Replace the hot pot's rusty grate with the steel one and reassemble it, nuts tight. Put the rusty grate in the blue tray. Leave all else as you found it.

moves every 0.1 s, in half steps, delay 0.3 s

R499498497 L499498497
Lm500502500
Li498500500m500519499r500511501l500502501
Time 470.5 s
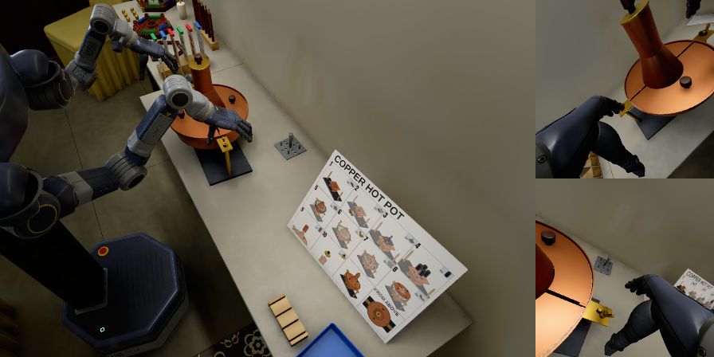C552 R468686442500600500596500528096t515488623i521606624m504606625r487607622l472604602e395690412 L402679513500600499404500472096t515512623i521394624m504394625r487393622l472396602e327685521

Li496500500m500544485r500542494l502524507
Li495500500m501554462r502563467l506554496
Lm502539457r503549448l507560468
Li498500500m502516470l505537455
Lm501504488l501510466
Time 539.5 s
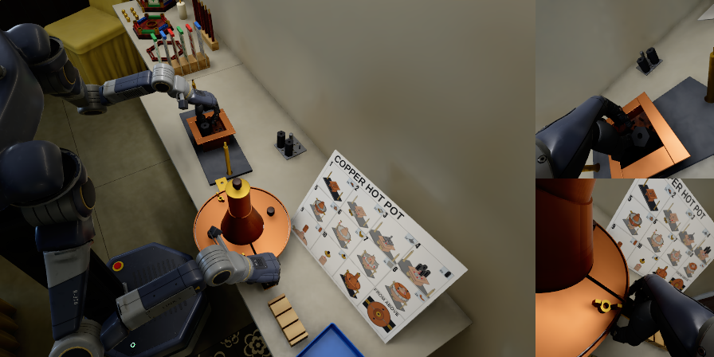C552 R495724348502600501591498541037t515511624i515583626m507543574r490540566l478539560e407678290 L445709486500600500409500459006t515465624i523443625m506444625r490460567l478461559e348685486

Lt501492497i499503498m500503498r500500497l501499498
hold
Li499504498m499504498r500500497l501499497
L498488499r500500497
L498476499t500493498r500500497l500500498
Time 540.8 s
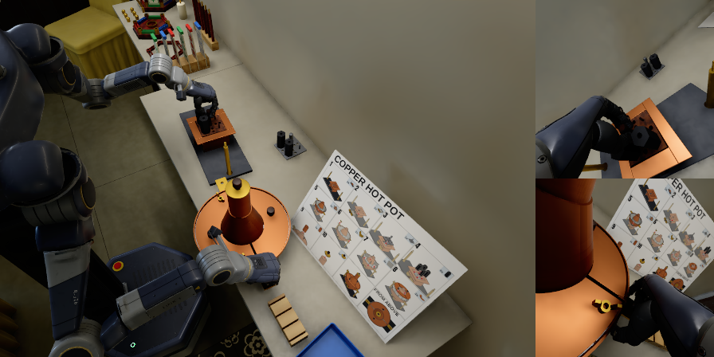C552 R495724348502600501591498541037t515511624i515583626m507543574r490540566l478539560e407678290 L445700486500600500409500459001t515462624i524445626m506449624r490460559l479459553e351682491

L584494441500508500500
L589496436500510500500r499499499e598474505
L589496436500510500500e597470498
L586494437501510498500e593470487
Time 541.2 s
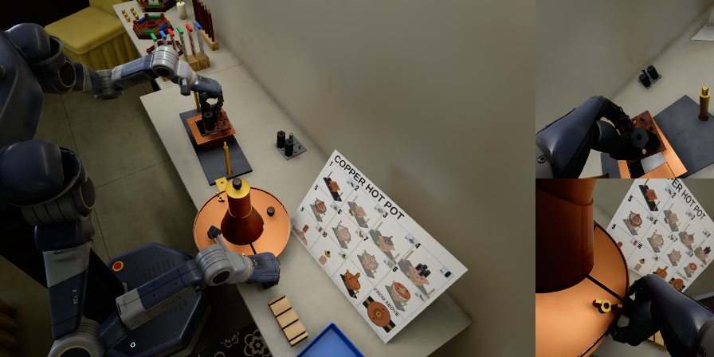C552 R495724348502600501591498541037t515511624i515583626m507543574r490540566l478539560e407678290 L454693481500600500408500462000t515462624i524445625m506450625r490459557l478458551e364677496

L586496437499510497500e588472478
L588496438499510497500e587470471
L588496438501510498500e585468466
L588496438501510498500e583466458
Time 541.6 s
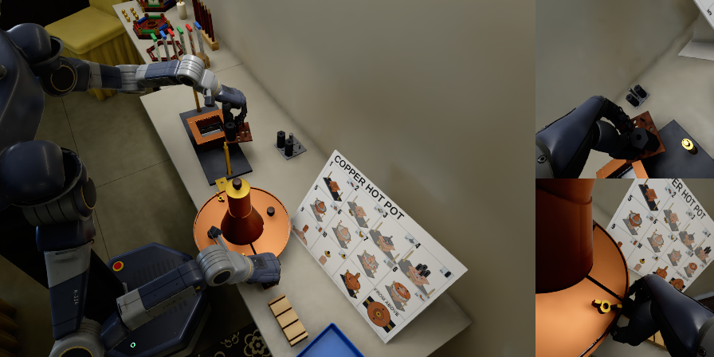C552 R495724348502600501591498541037t515511624i515583626m507543574r490540566l478539560e407678290 L474693467499600500405499469000t515461624i524445625m506449625r490458556l478458551e385670495

L588496438499510497500e577466451
L587500440499510497500e572466444
L580520445501508498500e561476438
L569544453501508498500e547488438
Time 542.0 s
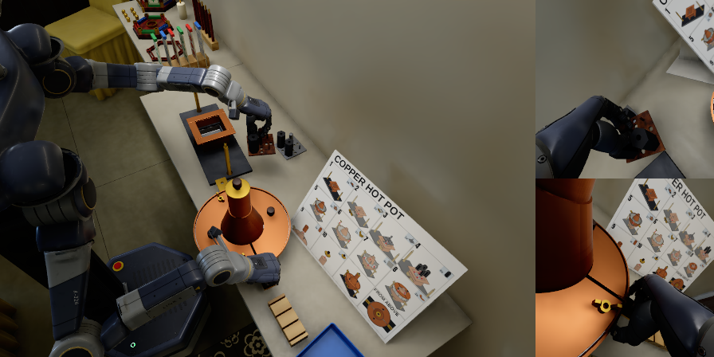C552 R495724348502600501591498541037t515511624i515583626m507543574r490540566l478539560e407678290 L494693453499600500403499476000t515461623i524445625m506450625r490458556l478458551e404664487

L543572470i499506498m500502498r500499500e523508453
L519588489e503524470
L502586501e493530481
L497572505e492526485
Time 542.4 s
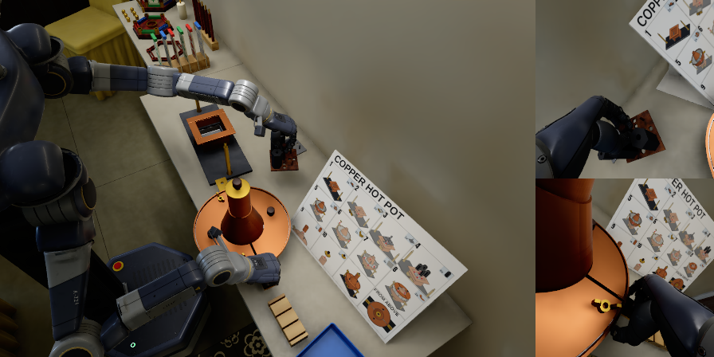C552 R495724347502600501591498541037t515511624i515583626m507543574r490540566l478539560e407678290 L512699440499600500401499483000t515461623i524445625m506450625r490458556l478458551e418658474

L496550505e494516488
L496532503
L497514501
hold
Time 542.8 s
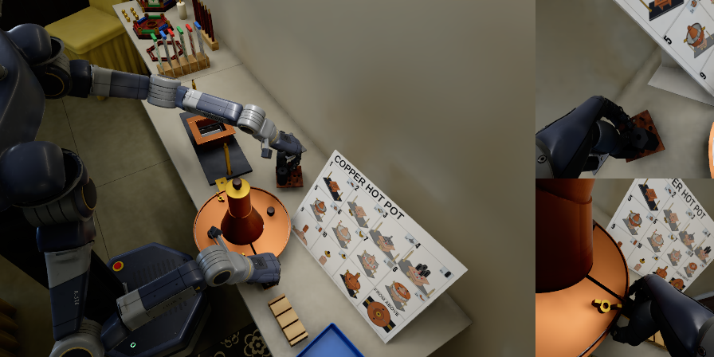C552 R495724348502600501591498541037t515511624i515583626m507543574r490540566l478539560e407678290 L515717438499600500401499484000t515460623i525445625m506450624r490457556l478458551e418664469

hold
L496500503t501497499i499503499m500501500
Lt500501500i500501500m500499500
Lt500502500i500499500m500498500
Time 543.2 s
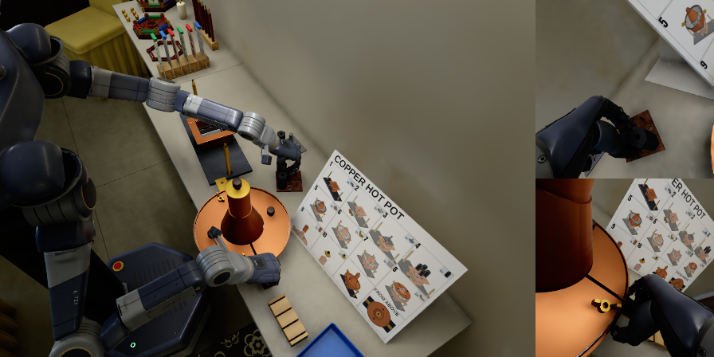C552 R495724347502600501591498541037t515511624i515583626m507543574r490540566l478539560e407678290 L515722438500600500401500484000t515460623i525445625m506450623r490457556l478458551e417665468

Lt500503500i500497500m500497500
Lt500504500i500496499m500496500
L496496500t500508501i500492500m500488501r500501502l500501501
L496482500i499492500m501485502r500502504l500501503
L497470501t500506500m501486501r500501503l500501503
L499458502t500503500i499498500m501495500r500501506l501501506
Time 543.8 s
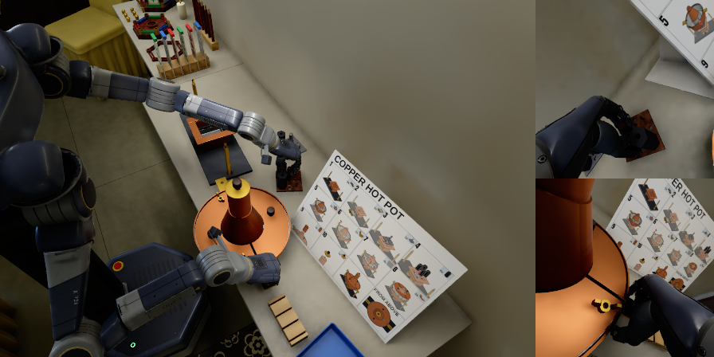C552 R495724347502600501591498541037t515511624i515583626m507543574r490540566l478539560e407678290 L515722438500600500401500483005t515464623i525441625m505447623r490457556l478458551e417665468

L498454508m500501500
L499464535500492500500i500501500r500501505l501501504
L503478563500482500500r500500502
L507490583500476500500r500500502e497486521
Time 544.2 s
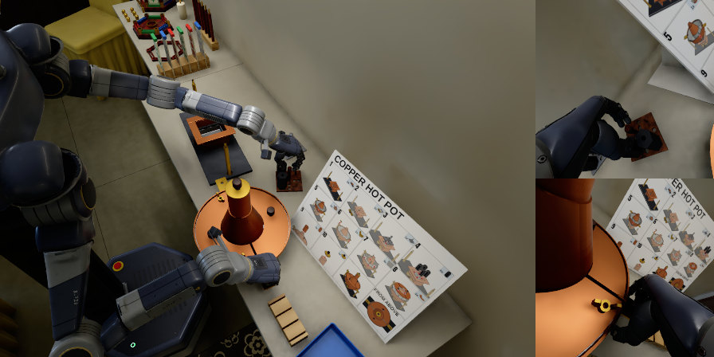C552 R495724347502600501591498541037t515511624i515583626m507543574r490540566l478539560e407678290 L515715438500600500401500484022t515471624i524434625m507432625r490459562l478460556e417664469

L508496595500474500500r500500501l500500501
L507498597500474500500
L506498594500476500500
L504500584500478500500
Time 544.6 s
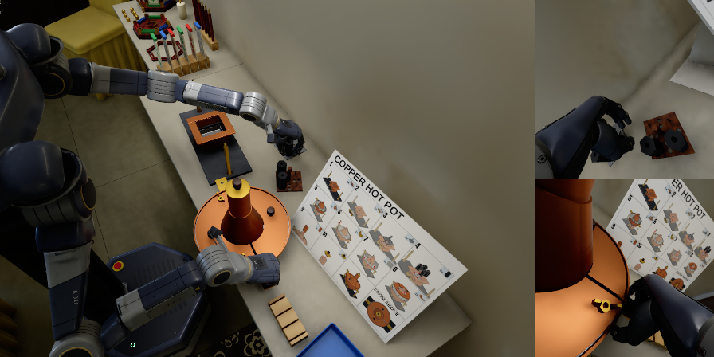C552 R495724347502600501591498541037t515511624i515583626m507543574r490540566l478539560e407678290 L516711453500600500405500470021t515471624i524435625m506434625r490460566l479461559e417661473

L503500572500480500500
L503504550501486498500
L501508530501490498500
L498506514
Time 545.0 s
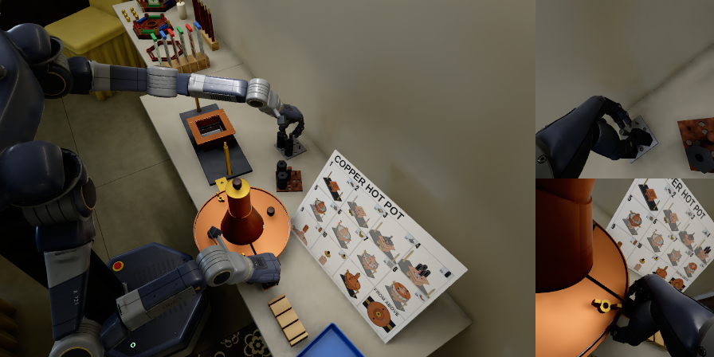C552 R495724347502600501591498541037t515511624i515583626m507543574r490540566l478539560e407678290 L518711473499600500412499453021t515471624i524435625m506434625r490460566l478461560e417659476

L497500505
hold
hold
hold
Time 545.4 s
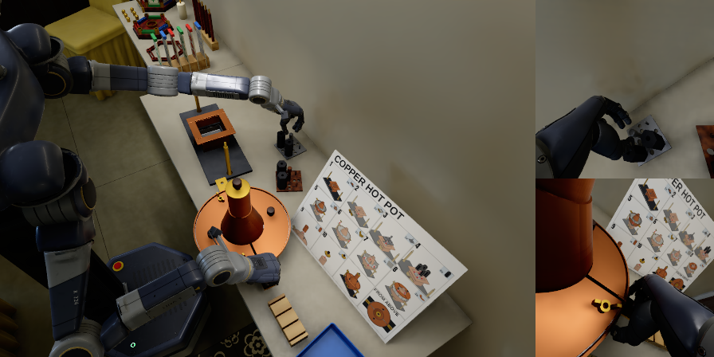C552 R495724347502600501591498541037t515511624i515583626m507543574r490540566l478539560e407678290 L519713478500600500415500448021t515471624i524435625m506434625r490460566l478461560e417658475

L498512499
L498524499
L498528499
L498526499
L498524499
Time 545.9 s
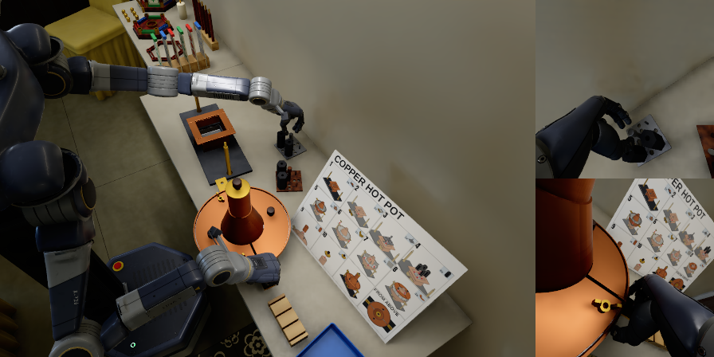C552 R495724347502600501591498541037t515511624i515583626m507543574r490540566l478539560e407678290 L519715479500600500415500448021t515471624i524435625m506434625r490460566l478461560e417658475

L496520500
L496512500
hold
hold
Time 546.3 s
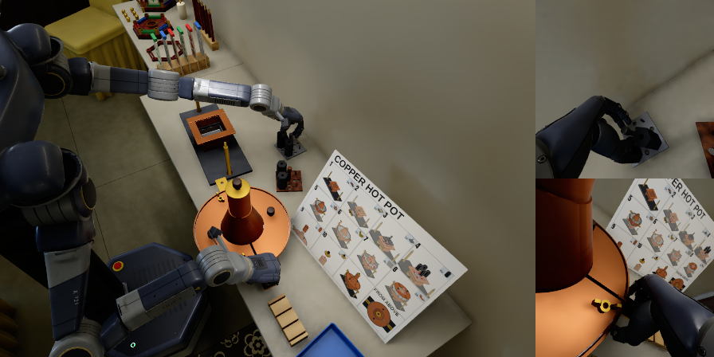C552 R495724347502600501591498541037t515511624i515583626m507543574r490540566l478539560e407678290 L519721478500600500415500448021t515471624i524435625m506434625r490460566l478461560e418660473

hold
Lt500497500i500504500m500504500
hold
Lt500497500i500505500m500504500
Lt500497500i500505500m500504500
Li500505500m500504500
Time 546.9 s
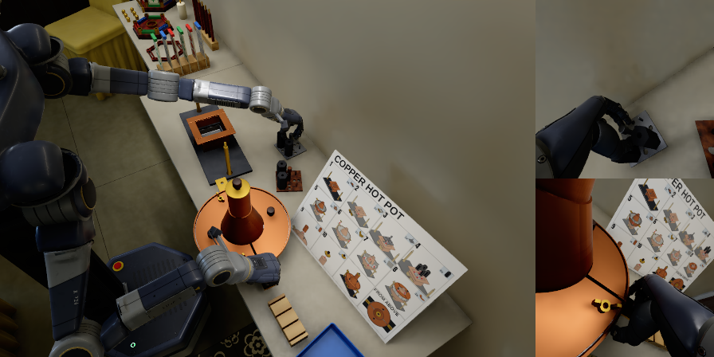C552 R495724347502600501591498541037t515511624i515583626m507543574r490540566l478539560e407678290 L519722478500600500415500448020t515471624i524436625m506435625r490460566l478461560e418661472

Lt500497500i500505500m500504500
Lt500497500i500505500m500504500
Lt500497500i500505500m500504500
Lt500497500m500505500
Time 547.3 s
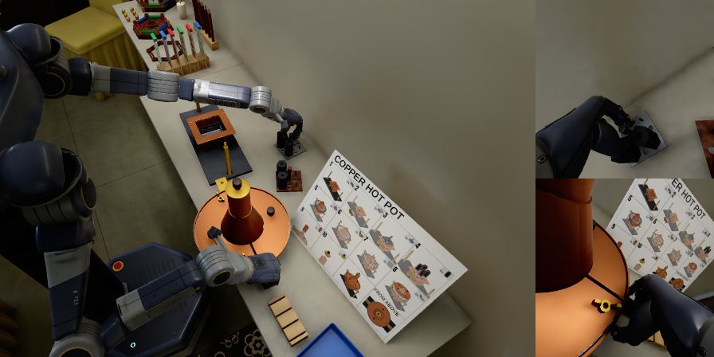C552 R495724347502600501591498541037t515511624i515583626m507543574r490540566l478539560e407678290 L519722478500600500415500448010t515467624i524442625m506441625r490460566l478461560e418661472

Lt500501500i499500499m500505500
Lt501497499i499503499m500500499
Lt501492497i498505498m500501498r500500498l500500498
L497492501t501492498r500500497l501500497
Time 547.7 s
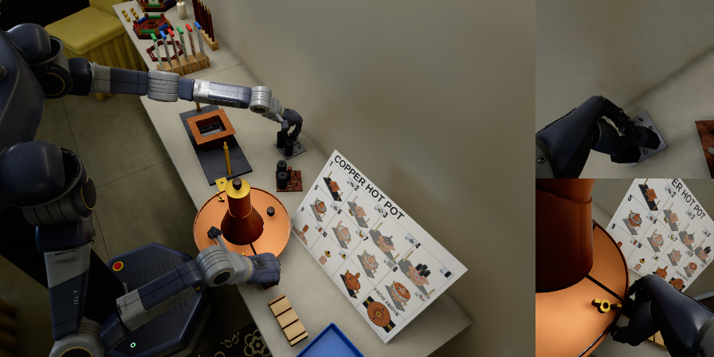C552 R495724347502600501591498541037t515511624i515583626m507543574r490540566l478539560e407678290 L519722478500600500415500448003t515465624i525446626m506446625r490460566l478461560e418661472

L497482501r500500497
L497466501r500500497l501499497e503484512
L498448499t501492498i499506498m500502499r500500497
L497430501t501491497m500503499r500500497l500500498
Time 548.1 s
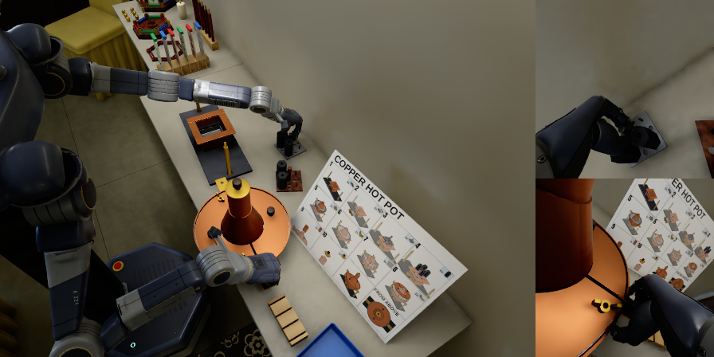C552 R495724347502600501591498541037t515511624i515583626m507543574r490540566l478539560e407678290 L519722478500600500415500448002t515464624i524447626m506446625r490460564l479461558e418661473

L496414500r500500497l500500498
L479410503t501491497m499504498l500500498
L455416505r500499497l500499498
L431438509500502500500e452508554
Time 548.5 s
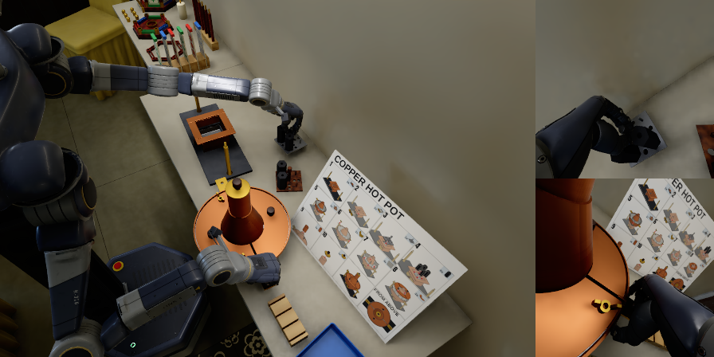C552 R495724348502600501591498541037t515511624i515583626m507543574r490540566l478539560e407678290 L519712478500600500415500448002t515464624i524447626m507446625r490460561l479460555e417658476

L410466512500506500500e435524557
L396488512499506502500i498507498m500502499r500499499l500499499e424536552
L395496511499504502500e420540541
L396498512499504502500e417538533
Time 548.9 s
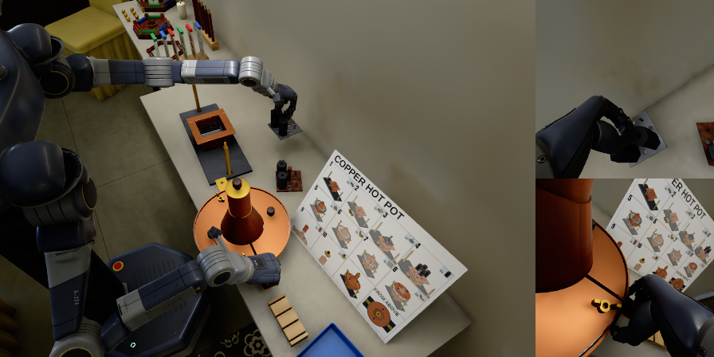C552 R495724347502600501591498541037t515511624i515583626m507543574r490540566l478539560e407678290 L511696479501600501414501449001t515463624i524447626m506447624r490459557l478459552e411657485

L396498512499506502500r499499499l500500499e414536525
L396500512499506502500e413536518
L396500512499506502500e412534513
L397498510499506502500e412530507
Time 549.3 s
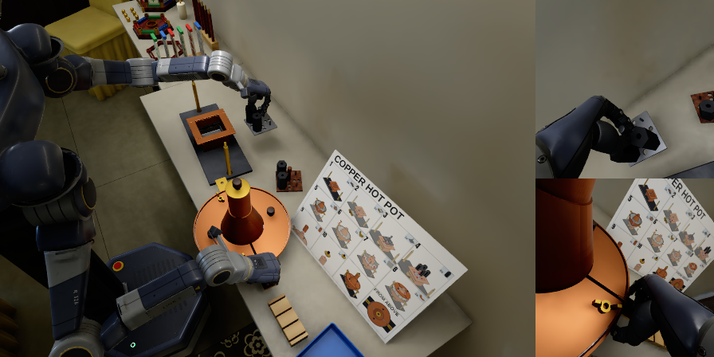C552 R495724348502600501591498541037t515511624i515583626m507543574r490540566l478539560e407678290 L488694482501600500412501452001t514463624i524447626m506447624r490458557l478458552e393665495

L400498510499504502500e409530500
L407500509499504502500e415526492
L419498507499504502500e426522489
L437498507499504502500e442516487
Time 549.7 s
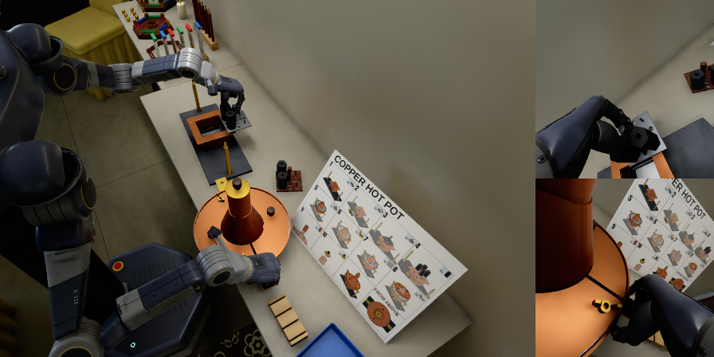C552 R495724348502600501591498541037t515511624i515583626m507543574r490540566l478539560e407678290 L466694485501600500410501456001t514463624i524447626m506447624r490458556l478458551e373673498

L454498504e458510491
L472498502e476504495
L487498500e489502499
Le499500502
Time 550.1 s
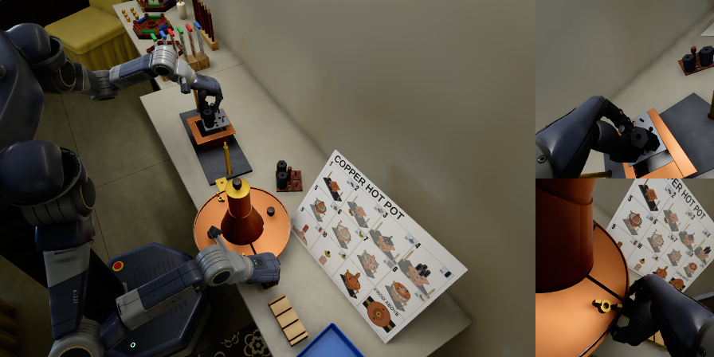C552 R495724348502600501591498541037t515511624i515583626m507543574r490540566l478539560e407678290 L449694486501600500409501458001t514463624i524447626m506447624r490458556l478458551e357678495

hold
hold
L494500499497498492500
L489504499493494483500
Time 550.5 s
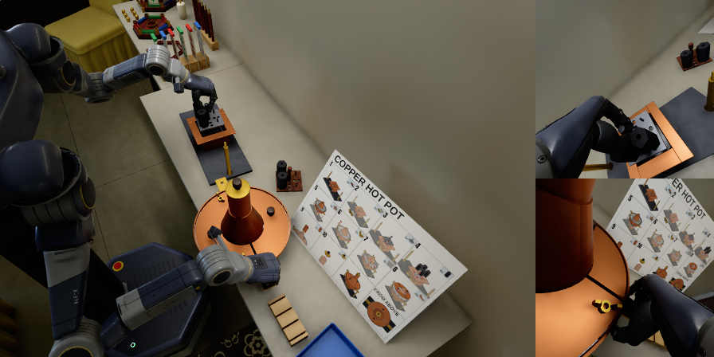C552 R495724348502600501591498541037t515511624i515583626m507543574r490540566l478539560e407678290 L445695487500600500409500459001t514463624i524447626m506447624r490458556l478458551e353679494

L487506500492492480500m500501500r500499500
L489506499493494481500
L494508499496496489500
L496512498
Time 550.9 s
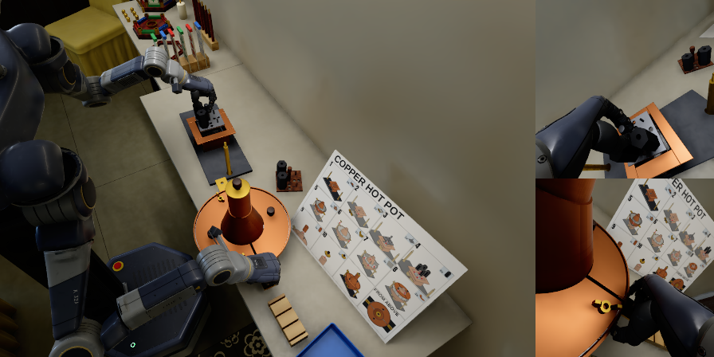C552 R495724348502600501591498541037t515511624i515583626m507543574r490540566l478539560e407678290 L445696487506600497410504457001t514463624i524447626m506447624r490458556l478458551e349682490

L496512500
L490508502
L484502506
L482500505501500503500
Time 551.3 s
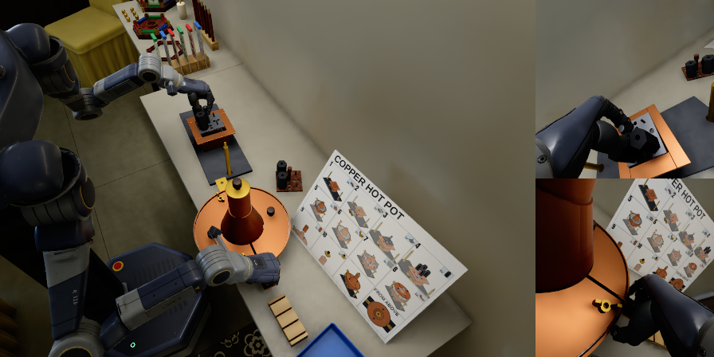C552 R495724348502600501591498541037t515511624i515583626m507543574r490540566l478539560e407678290 L444698487515599494412510454001t514463624i524448626m506447625r490457556l478458551e343687482

L488502501503500508500e501490516
L498506499504500511500e516488526
L506510496505500513500
L511516496505500513500
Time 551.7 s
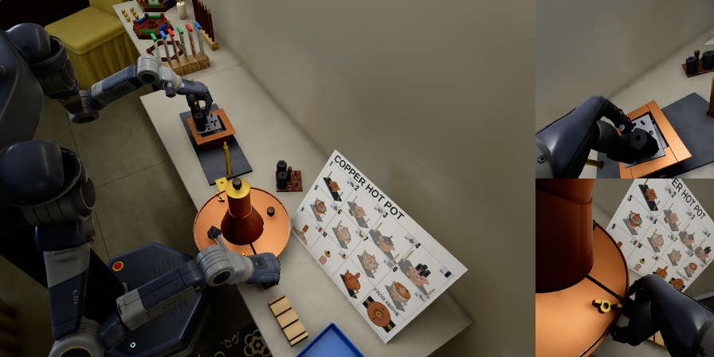C552 R495724348502600501591498541037t515511624i515583626m507543574r490540566l478539560e407678290 L441700487514599495412510454001t514463624i524447626m506447625r490457556l478458551e341688480

L514526494504500511500
L516532494503500508500
L512532494502500505500i499502499m500504499
L506528496
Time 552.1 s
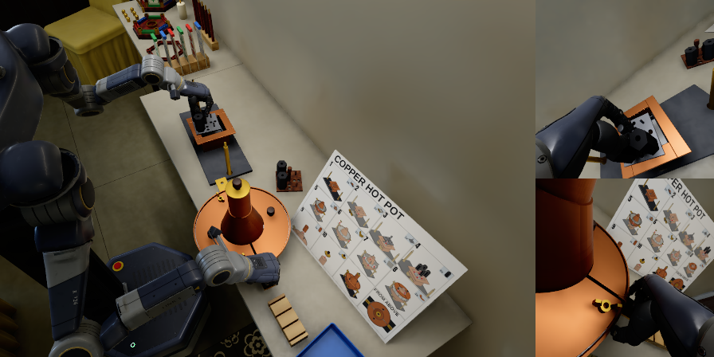C552 R495724348502600501591498541037t515511624i515583626m507543574r490540566l478539560e407678290 L442702487505600498411503454000t514463624i524450625m506446625r490457556l478458551e346685485

L502522496
L499518497
Lt498493498i500502499
L497506501
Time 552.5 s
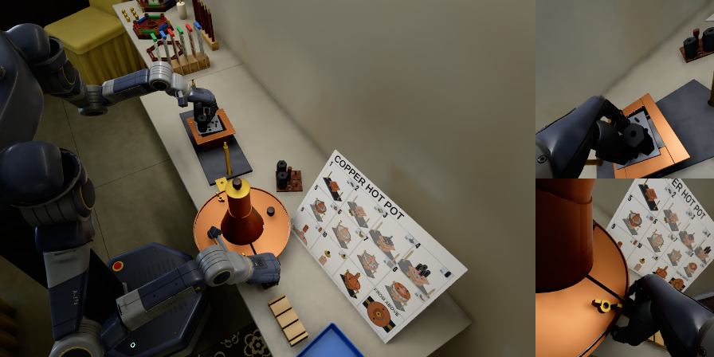C552 R495724348502600501591498541037t515511624i515583626m507543574r490540566l478539560e407678290 L444707486501600500411501454000t516463624i523452624m506445626r490457556l478458551e349686485

Lt500493498m500504497
hold
L497506501m500504498
L496502503500502500500t500497499i500499500m500501499r500501502l501500501
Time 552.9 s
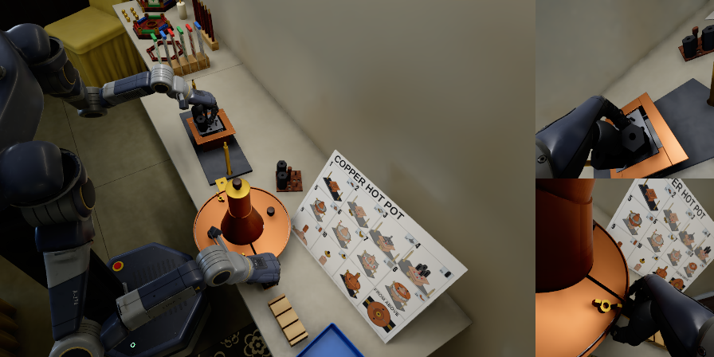C552 R495724347502600501591498541037t515511624i515583626m507543574r490540566l478539560e407678290 L445709486501600500411501454000t516461623i523451624m506446626r490457556l478458551e348687484

L494498504500506500500t499504501i501492501m500495501r500501503l501502505
L491496505502506501500t499509501i501489501m500490501r500502508l501502507
L491494505502506501500t498509501i500489500r500502507l501502506
L494492504500506500500t498509501i500493500
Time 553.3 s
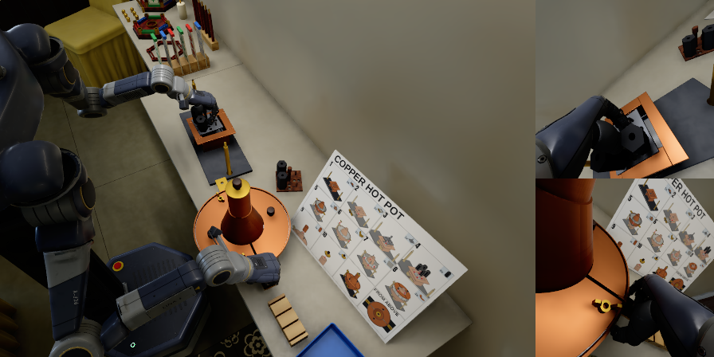C552 R495724348502600501591498541037t515511624i515583626m507543574r490540566l478539560e407678290 L445709486501600500411501455000t516460623i524450625m506447624r490457556l478458551e348687484

L495488502500504500500i499494500r500501503l500500502
L496482503500504500500t500502500i500498500
L497478501t500499500r500500501
L498476499e507486519
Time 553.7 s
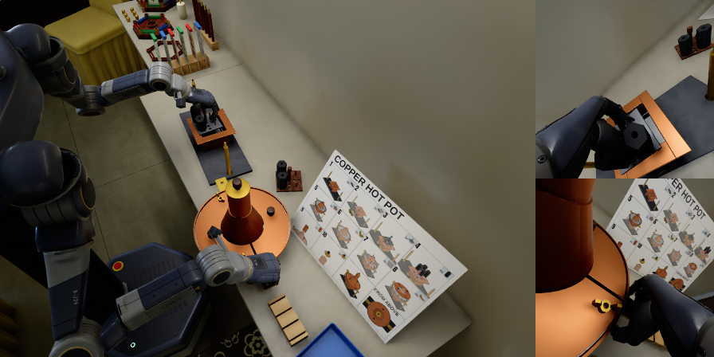C552 R495724348502600501591498541037t515511624i515583626m507543574r490540566l478539560e407678290 L443708487500600500409500459015t515469624i524439625m506438625r490459564l479461558e347686485

L498478499
L497482501
L498486499
L498490499
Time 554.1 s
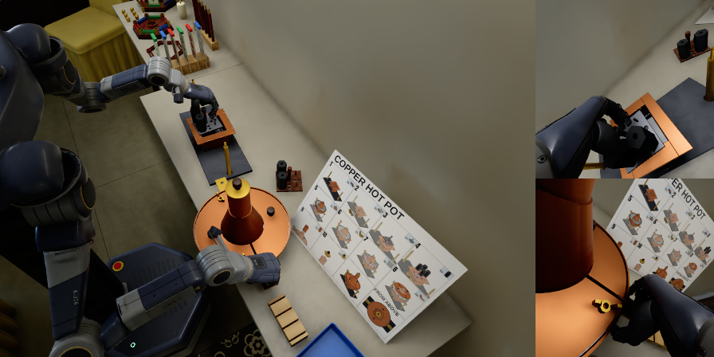C552 R495724348502600501591498541037t515511624i515583626m507543574r490540566l478539560e407678290 L443704487500600500408500461018t515470624i524437625m506438625r490460566l478461559e347683488

hold
hold
hold
L494500504500490500500
